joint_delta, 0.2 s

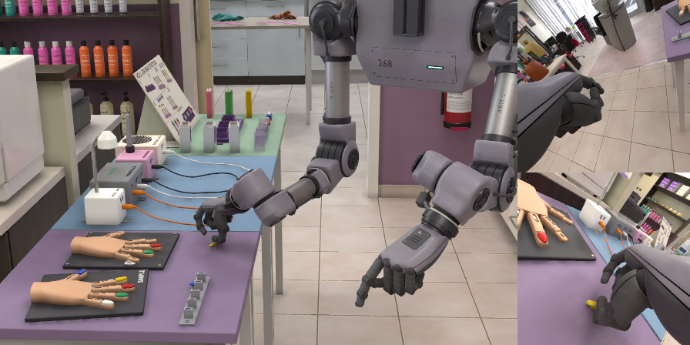R joints -4 -2 91 -52 -99 106, 340 -399 16, -1 -25 -97, -30 -92 24, 10, tips 15 29 109, 22 64 110, 5 43 75, -11 40 66, -27 37 59. L joints 23 1 94 22 -79 -20, 598 211 125, 4 -12 -99, -91 42 -9, 0, tips 27 -83 88, 26 -110 121, 5 -41 64, -11 -37 59, -27 -37 55. Torso joints 498. Base. Camera 1717 730 739, -78 -55 -30, -57 82 -2

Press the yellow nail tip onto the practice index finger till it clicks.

R500500532536481475501t500500500i500500500m500500500r500500500l500500500 Lt500500500i500499500m500501500r500500500l500500500 B500500500
